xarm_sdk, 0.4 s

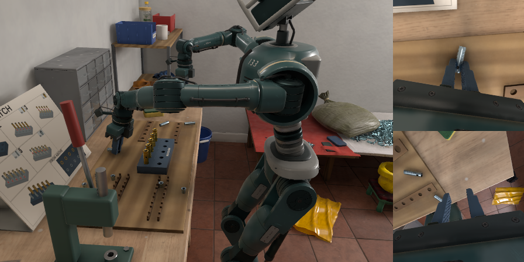R 373 -339 133, 0 0 -100, -26 -97 0, 32. L 590 40 26, 24 -8 -97, -30 -96 0, 13. Base. Camera 252 1066 598, 4 -90 -42, -100 -5 3
right.set_servo_cartesian([373.1, -339.5, 132.6, -179.9, -0.2, -15.1])
right.set_gripper_position(245)
left.set_servo_cartesian([590.2, 40.5, 26.5, 179.8, -14.7, -17.2])
left.set_gripper_position(101)
base.move(0.0, 0.0, 0.0)

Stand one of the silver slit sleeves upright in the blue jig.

right.set_servo_cartesian([373.1, -339.3, 132.5, -179.9, -0.2, -15.1])
left.set_servo_cartesian([589.9, 41.4, 41.4, 178.5, -14.9, -15.6])
left.set_gripper_position(0)
